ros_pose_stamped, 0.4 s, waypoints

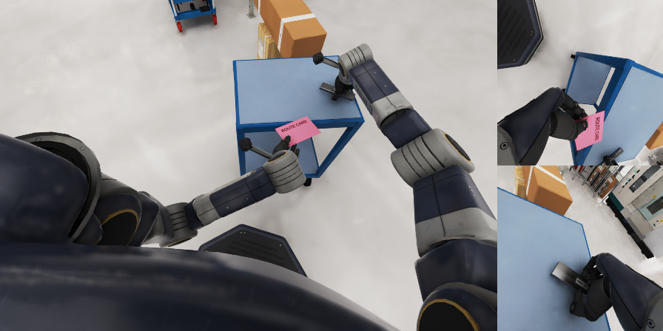R 733 -125 635, 0 -4 -100, 97 -23 1, 15, tips 17 25 106, 17 66 107, 6 44 69, -10 40 62, -21 39 55. L 451 9 670, 96 -14 -24, 21 -21 96, 0, tips 16 -39 124, 22 -51 126, 4 -50 125, -13 -47 122, -28 -49 110. Camera 92 18 1198, 42 13 -90, 30 -96 0
right_pose: {position: {x: 0.7333, y: -0.1249, z: 0.6355}, orientation: {x: 0.783, y: 0.622, z: -0.015, w: 0.017}}
right_gripper: {position: 0.0147}
right_thumb: {thumb_x: 0.0165, thumb_y: 0.0254, thumb_z: 0.1060}
right_index: {index_x: 0.0174, index_y: 0.0664, index_z: 0.1068}
right_middle: {middle_x: 0.0063, middle_y: 0.0437, middle_z: 0.0694}
right_ring: {ring_x: -0.0095, ring_y: 0.0398, ring_z: 0.0615}
right_little: {little_x: -0.0206, little_y: 0.0393, little_z: 0.0553}
left_pose: {position: {x: 0.4514, y: 0.0087, z: 0.6698}, orientation: {x: 0.638, y: 0.460, z: 0.444, w: 0.429}}
left_gripper: {position: 0.0000}
left_thumb: {thumb_x: 0.0158, thumb_y: -0.0389, thumb_z: 0.1240}
left_index: {index_x: 0.0223, index_y: -0.0513, index_z: 0.1260}
left_middle: {middle_x: 0.0044, middle_y: -0.0502, middle_z: 0.1252}
left_ring: {ring_x: -0.0129, ring_y: -0.0473, ring_z: 0.1217}
left_little: {little_x: -0.0281, little_y: -0.0493, little_z: 0.1096}

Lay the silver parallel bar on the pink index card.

right_pose: {position: {x: 0.7286, y: -0.1263, z: 0.6555}, orientation: {x: 0.780, y: 0.625, z: -0.019, w: 0.016}}
right_gripper: {position: 0.0005}
right_thumb: {thumb_x: 0.0176, thumb_y: 0.0345, thumb_z: 0.1033}
right_index: {index_x: 0.0188, index_y: 0.0566, index_z: 0.1032}
right_middle: {middle_x: 0.0063, middle_y: 0.0438, middle_z: 0.0649}
right_ring: {ring_x: -0.0095, ring_y: 0.0399, ring_z: 0.0585}
right_little: {little_x: -0.0207, little_y: 0.0393, little_z: 0.0529}
left_pose: {position: {x: 0.4427, y: -0.0106, z: 0.6598}, orientation: {x: 0.675, y: 0.410, z: 0.404, w: 0.461}}
left_thumb: {thumb_x: 0.0155, thumb_y: -0.0582, thumb_z: 0.1160}
left_index: {index_x: 0.0200, index_y: -0.0386, index_z: 0.1201}
left_middle: {middle_x: 0.0046, middle_y: -0.0458, middle_z: 0.1229}
left_ring: {ring_x: -0.0121, ring_y: -0.0455, ring_z: 0.1212}
left_little: {little_x: -0.0280, little_y: -0.0492, little_z: 0.1096}
